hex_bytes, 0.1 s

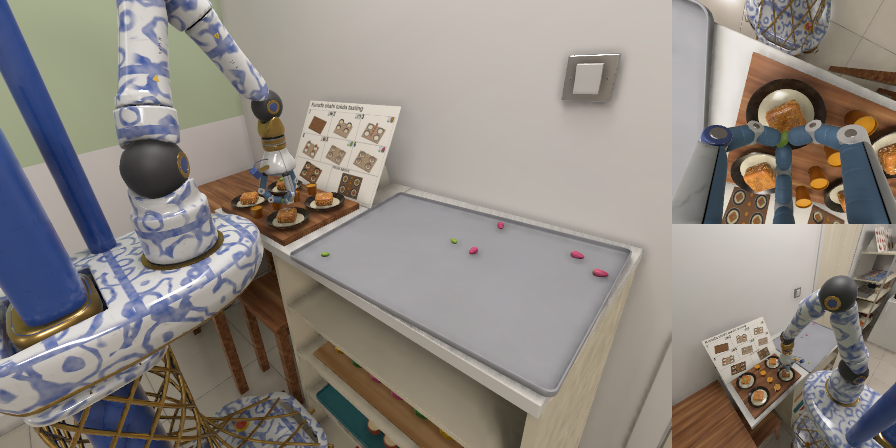R -179 379 891, 0 100 0, -54 0 84, 10, tips 0 -13 132, 12 7 132, -11 6 132. Base. Camera 460, -5 46 89, 99 11 0

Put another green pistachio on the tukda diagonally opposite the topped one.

80283C84281D807771FFF800800800800800800800800800800800800
